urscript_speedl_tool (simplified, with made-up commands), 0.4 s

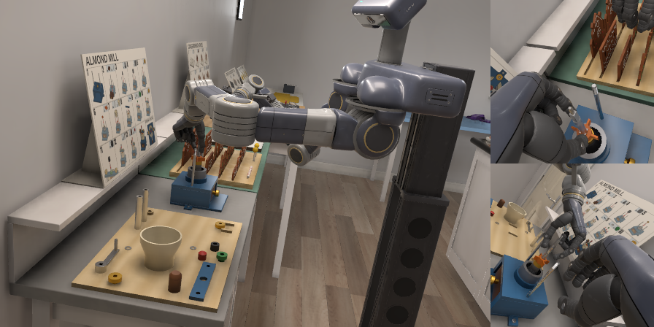R -31 333 1506, -27 85 -45, -39 -53 -75, 20, tips 15 30 124, 21 64 125, 4 64 125, -12 65 122, -28 67 109. L -99 376 1346, 27 94 21, 61 0 -79, 14, tips 16 -27 124, 16 -67 125, 6 -43 74, -10 -40 65, -21 -39 59. Base. Camera 549, 4 29 96, 99 -13 0

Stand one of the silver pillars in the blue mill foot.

right: speedl(in_tool([0.000, 0.000, 0.000, 0.00, 0.00, 0.00]), a=5)
right: rq_move(203)
right: set_thumb([0.000, 0.000, 0.000])
right: set_index([0.000, 0.000, 0.000])
right: set_middle([0.000, 0.000, 0.000])
right: set_ring([0.000, 0.000, 0.000])
right: set_little([0.000, 0.000, 0.000])
left: speedl(in_tool([0.006, 0.019, -0.126, 0.05, 0.00, -0.14]), a=5)
left: rq_move(243)
left: set_thumb([0.001, -0.024, -0.004])
left: set_index([0.004, 0.023, -0.004])
left: set_middle([0.000, 0.000, -0.011])
left: set_ring([0.000, -0.002, -0.009])
left: set_little([-0.001, 0.000, -0.006])
set_base([0.000, 0.000, 0.000])
